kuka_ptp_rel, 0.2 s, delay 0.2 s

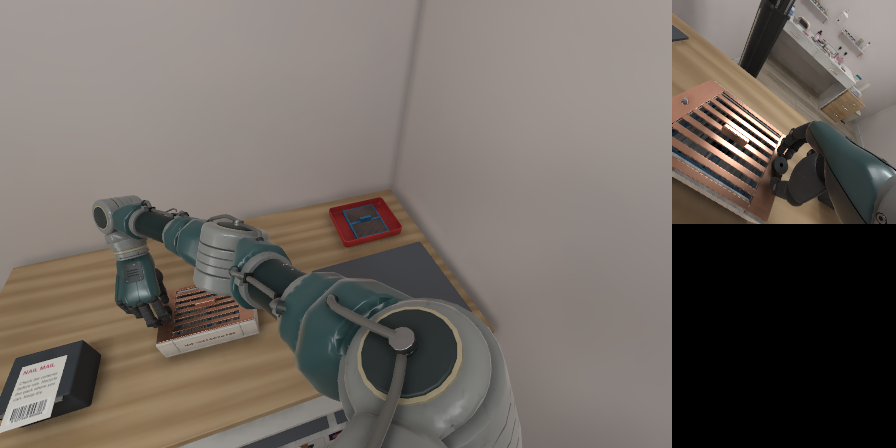R joints 64 22 -46 27 76 -109 -133, 588 -242 84, -1 -1 -100, -70 72 0, 34, tips 15 23 124, 24 71 125, 6 72 125, -10 41 66, -22 39 59. Torso joints 747. Base. Head -64 44. Camera 90 -78 692, 31 -65 -69, -90 -43 0

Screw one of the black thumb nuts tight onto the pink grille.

PTP_REL {A1 0.00, A2 0.02, A3 0.12, A4 -0.16, A5 0.06, A6 0.00, A7 -0.01}
GRIP(27.3)
SET_thumb({thumb_x 0.3, thumb_y 3.3, thumb_z 0.0})
SET_index({index_x 0.0, index_y -3.8, index_z 0.0})
SET_middle({middle_x 0.0, middle_y -4.2, middle_z 0.0})
